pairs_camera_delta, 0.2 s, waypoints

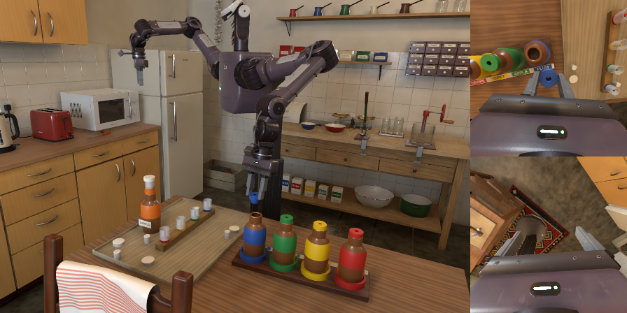R -499 -390 1738, -2 96 29, -33 -29 90, 110. L 65 122 1079, -16 98 14, -77 -21 60, 37. Base. Camera 646, 3 -96 -29

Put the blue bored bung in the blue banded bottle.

R: position x=+0 y=+0 z=+0 rotation rx=+0.1 ry=+0.0 rz=+0.0 | L: position x=+13 y=+6 z=-24 rotation rx=+2.1 ry=+0.3 rz=-2.1 grip=-8 | base forward=+0 left=+0 turn_left=+0.0
